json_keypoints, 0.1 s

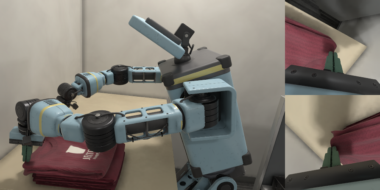R 670 -16 93, 29 17 -94, -92 32 -23, 2. L 679 209 94, 14 -1 -99, 97 19 14, 2. Base. Camera 261 904 617, -1 -95 -31, -100 -2 9
{"right": {"points": [635.5, -36.8, 205.6, 680.4, -19.8, 95.1, 660.2, -12.8, 90.1]}, "left": {"points": [662.2, 209.9, 213.0, 689.8, 211.3, 95.7, 668.4, 207.0, 92.6]}, "base": [0.0, 0.0, 0.000]}

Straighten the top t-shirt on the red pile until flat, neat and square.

{"right": {"points": [637.7, -37.4, 205.6, 692.0, -23.8, 97.3, 653.4, -10.4, 87.8]}, "left": {"points": [664.5, 211.1, 212.9, 702.3, 213.6, 97.1, 661.5, 205.4, 91.2]}}
